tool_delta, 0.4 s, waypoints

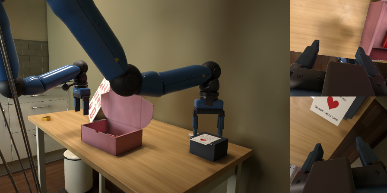R 239 254 779, 3 100 -3, 100 -3 -8, 80. L -322 267 1109, 1 100 1, 66 0 -75, 88. Base. Camera 390, 0 16 99, 100 -3 0

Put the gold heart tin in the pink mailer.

R500500500500500500500 L471337501501500513500 B500500500
